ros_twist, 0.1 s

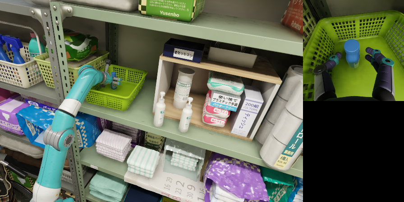R 409 -388 1442, 61 -66 -45, -74 -68 -1, 53, tips 0 -34 122, 10 33 123, -10 33 123. Camera -474 -115 1890, 74 -43 -52, -45 -89 10

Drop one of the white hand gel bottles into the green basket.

twist: {linear: {x: -0.110, y: 0.074, z: 0.083}, angular: {x: 0.06, y: -0.01, z: 0.18}}
gripper: {position: 0.053}
thumb: {thumb_x: 0.000, thumb_y: 0.000, thumb_z: 0.000}
index: {index_x: 0.000, index_y: 0.000, index_z: 0.000}
middle: {middle_x: 0.000, middle_y: 0.000, middle_z: 0.000}
